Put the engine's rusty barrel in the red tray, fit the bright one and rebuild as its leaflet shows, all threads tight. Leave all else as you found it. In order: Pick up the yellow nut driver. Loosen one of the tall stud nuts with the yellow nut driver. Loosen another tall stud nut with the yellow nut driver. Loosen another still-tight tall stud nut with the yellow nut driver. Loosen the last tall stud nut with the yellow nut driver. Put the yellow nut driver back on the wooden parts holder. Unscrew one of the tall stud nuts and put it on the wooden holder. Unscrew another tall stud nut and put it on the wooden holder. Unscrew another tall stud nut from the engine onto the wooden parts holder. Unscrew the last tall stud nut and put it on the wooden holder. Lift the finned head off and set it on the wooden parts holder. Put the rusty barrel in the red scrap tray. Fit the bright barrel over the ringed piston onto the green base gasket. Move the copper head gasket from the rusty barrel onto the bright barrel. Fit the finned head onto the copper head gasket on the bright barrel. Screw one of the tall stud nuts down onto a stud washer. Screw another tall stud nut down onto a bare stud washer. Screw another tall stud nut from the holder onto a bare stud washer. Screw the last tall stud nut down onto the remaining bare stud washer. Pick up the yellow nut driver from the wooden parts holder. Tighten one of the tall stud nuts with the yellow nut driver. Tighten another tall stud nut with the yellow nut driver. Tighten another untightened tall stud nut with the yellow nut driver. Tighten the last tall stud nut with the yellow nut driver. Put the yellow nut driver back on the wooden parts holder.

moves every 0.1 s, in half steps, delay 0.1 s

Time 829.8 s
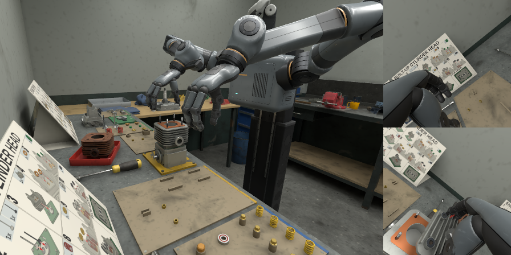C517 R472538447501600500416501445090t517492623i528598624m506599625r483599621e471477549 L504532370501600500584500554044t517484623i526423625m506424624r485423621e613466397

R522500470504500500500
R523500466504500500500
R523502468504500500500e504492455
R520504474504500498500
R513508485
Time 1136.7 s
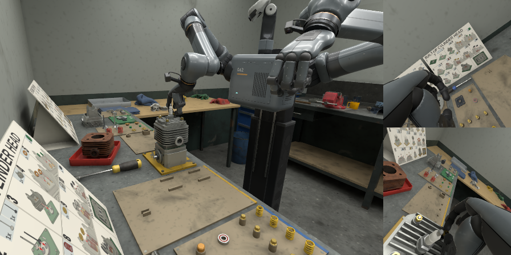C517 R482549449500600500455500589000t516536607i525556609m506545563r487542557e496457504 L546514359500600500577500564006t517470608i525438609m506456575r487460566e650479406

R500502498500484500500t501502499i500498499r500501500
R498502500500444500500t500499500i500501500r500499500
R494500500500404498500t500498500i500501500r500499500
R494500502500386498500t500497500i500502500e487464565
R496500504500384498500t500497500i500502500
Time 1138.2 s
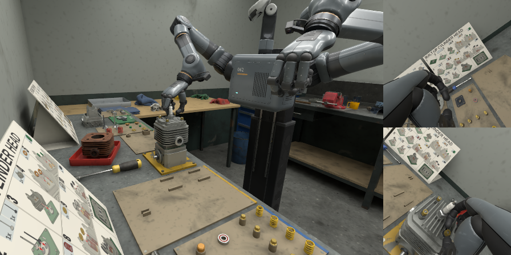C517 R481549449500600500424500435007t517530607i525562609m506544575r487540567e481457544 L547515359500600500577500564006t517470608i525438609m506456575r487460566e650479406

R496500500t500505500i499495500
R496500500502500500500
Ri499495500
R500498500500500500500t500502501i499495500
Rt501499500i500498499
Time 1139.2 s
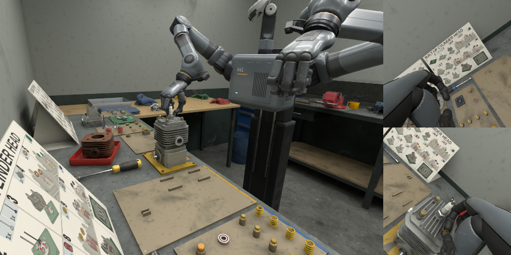C517 R480549449500600500423500437000t517534607i525556609m506544571r487540563e481457544 L546514359500600500577500564006t517470608i525438609m506456575r487460566e650479406

R502500502500552500500i500495498m500500497r500500497
R502500502500594500500t500504499m500500497r500500497
R504500500500614502500t501505498i500494497m500500497e531486395
R504500500500618504500t501507497i499493496m500500497r500501497
R504498498500618502500t502508497m500500497e534506401
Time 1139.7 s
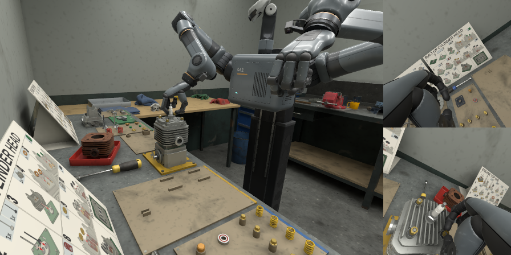C517 R481549450500600499401501512000t516534607i525555609m506544566r487541559e486455524 L547514359500600500577500564006t517470608i525438609m506456575r487460566e650479406

R504500498500616502500t503509496i500492495
R504500498502604502500m500501498r500501499
R504500496502590500500
R504502496500574500500t503510496i499491495r500501499e536500451
R502500496500544500500e541484464
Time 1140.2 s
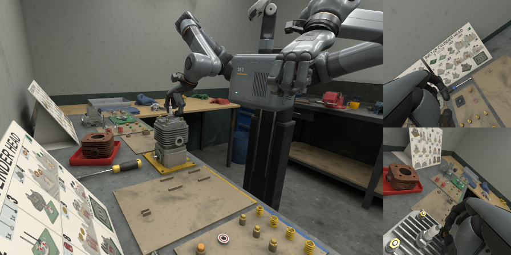C517 R482549449500600500449500586000t515535606i525556609m506545563r486542557e493458506 L546514359500600500577500564006t517470608i525438609m506456575r487460566e650478406

hold
hold
R500502498
Rt503506497i500493496
R500504500500496500500t501502499i500498499
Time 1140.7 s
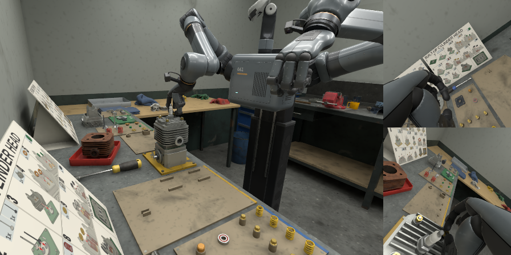C517 R482549449500600500455500589000t515536607i525556609m506545563r486543556e495457504 L546514359500600500577500564006t517470608i525438609m506456575r487460566e650478406

R500506502500482500500t500499500i500501500
R498504502500442500500t500498500i500502500
R494502504500402498500t500497500i500502500
R494500504500384498500t500497500i500502500e488464567
R494500504500382500500t500495501i500505500m500499502r500499502
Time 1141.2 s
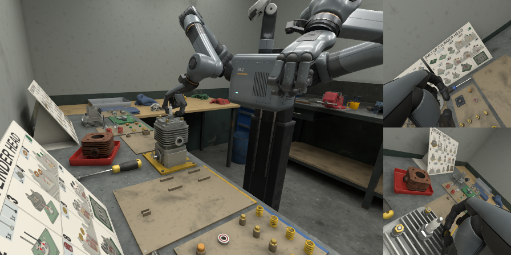C517 R481549449501600500411501545003t515533607i525559609m506545563r486543556e493452514 L547515359500600500577500564006t517470608i525438609m506456575r487460566e650478406

R494500502500382500500t501496501m500500506r500499505
R496500500500382498500t501498501m500500506r500499505e466494603
R498500498500380496500t501500500m500500506r500499506e450524617
R500500498500392498500t501501500m500500505r500499505e434558618
R498500502498436500500m500499505r500499504
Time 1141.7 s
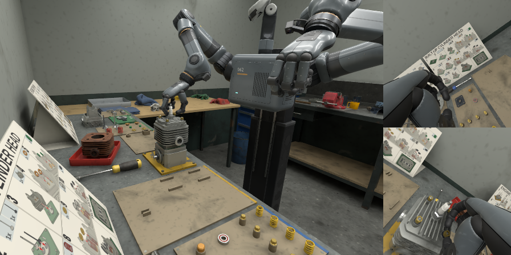C517 R480549449500600501418501443007t516530607i525563609m506544572r487541564e482455541 L547514359500600500577500564006t517470608i525438609m506456575r487460566e650479406

R496500502498478500500
Rr500500501
Rr500500501
hold
Ri500499499
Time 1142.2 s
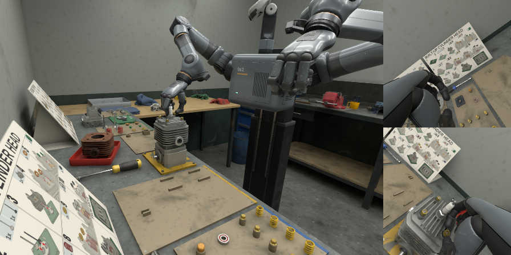C517 R480549449500600500424500435006t517530608i525563609m506544575r487540567e480457544 L547515359500600500577500564006t517470608i525438609m506456575r487460566e650479406

Rt500504500i499494499
hold
Rt500504500
Rt500503500i499495500
Ri500501500
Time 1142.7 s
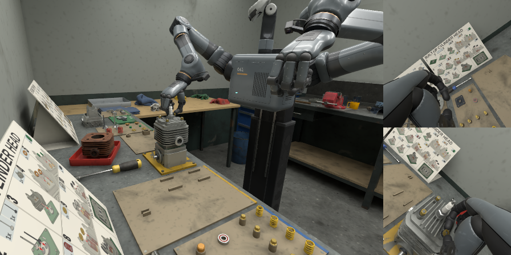C517 R480549449500600500424500435000t517534608i525557609m506544575r487540567e480457544 L547515359500600500577500564006t517470608i525438609m506456575r487460566e650479406

Rt501500499i500498499
R502500502500502500500t502504497i500495497m500500497r500500497
Rt502507496i499491495
R502500500500502500500t501506497i500493496m500500497r500500497
R502500500500504500500t501506497i499492495m500500497r500500497
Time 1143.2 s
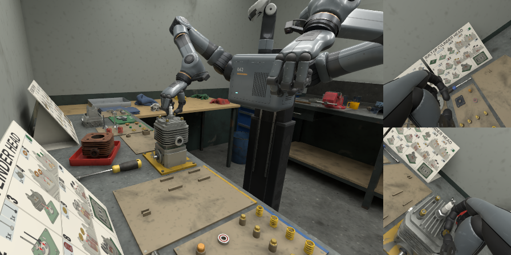C517 R480549449500600500423500436000t517535607i525557609m506544572r487540564e480457544 L546515359500600500577500564006t517470608i525438609m506456575r487460566e650479406

R502500502500534500500m500500497r500500497
R502500502500580500500t501508497i499490495m500500497r500500497
R504500502500610502500m500500497r500500497e528484399
R504500502500618502500m500500497
R504500500500618502500t502509496m500500497r500501497e534502399
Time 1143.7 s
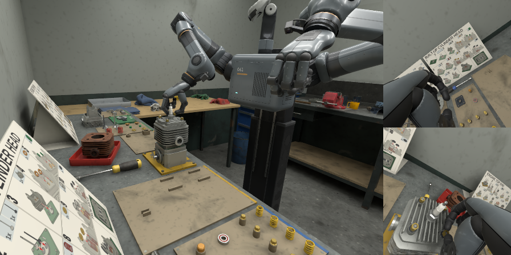C517 R481549450501600499400501504000t516535607i525556609m506544567r487540559e485455526 L547514359500600500577500564006t517470608i525438609m506456575r487460566e650479406

R504502498500618502500m500500497
R506502498500608502500
R504502496500594502500t504509496m500501498r500501499e517522442
R504502496502584500500e536504447
R502502496500558500500e547486458
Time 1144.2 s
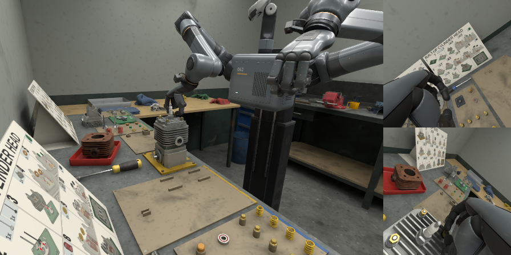C517 R482549450500600500440500580000t515535607i525556609m506544564r487542557e490459510 L546514359500600500577500564006t517470608i525438609m506456575r487460566e650478406

hold
hold
hold
R498502498500496500500t502508497r500501500
R498502498500486500500t501504499i500496498
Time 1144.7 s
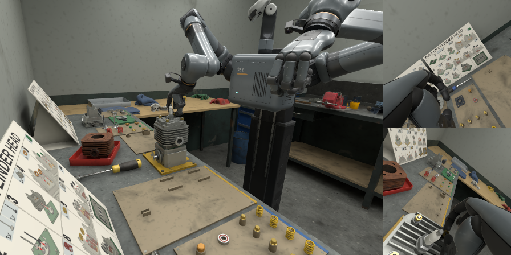C517 R482549450500600500454500589000t516535607i525556609m506545563r486542557e496457505 L547514359500600500577500564006t517470608i525438609m506456575r487460566e650479406

R496500498500446500500t500499500i500501500r500499500
R492500501500404498500r500499500e496466547
R492500503500386498500t500498500i500502500e489462565
R494498504500382500500t500498500i500502500e480470578
R494500504500382500500t500496500i500504500
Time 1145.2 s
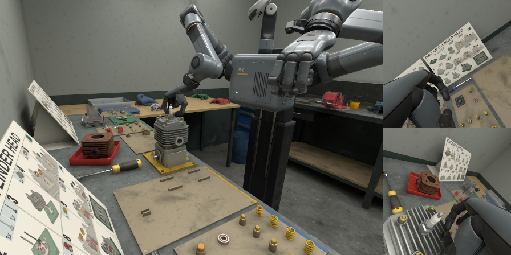C517 R481549449500600500403500526002t516532607i525558609m506545563r487542557e493450517 L547514359500600500577500564006t517470608i525438609m506456575r487460566e650478406

R496500502500382498500
R498500498500382496500i500503500m500500501r500500501e443528615
R500500498500390498500t501500500m500499505r500499505e436556618
R498500500498432500500m500500506r500498506
R496500500498476500500m500500506r500498506
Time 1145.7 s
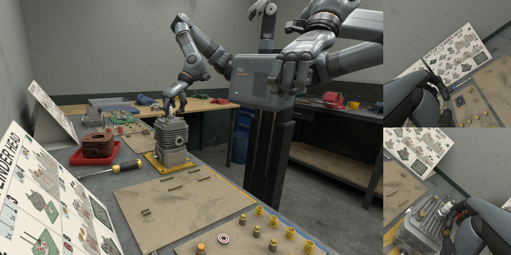C517 R480549450500600501423500437007t517530607i525562609m506544567r487541561e481456543 L546514359500600500577500564006t517470608i525438609m506456575r487460566e650479406

Rm500500506r500500505
Rm500500505
Rm500500504r500501502
Rr500500501
Rt500505501i499495500r500500501
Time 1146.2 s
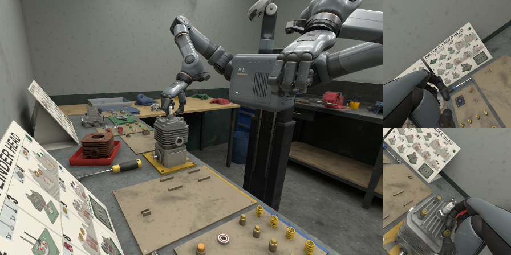C517 R480549449500600500424500435006t517530607i525562609m506544575r487541566e481457544 L547514359500600500577500564006t517470608i525438609m506456575r487460566e650479406

hold
Rt500504500i499495500
R502500498t500503500i500499500
Rt501501498i500497498m500500499
Rt502505497i500493496m500500497r500500497
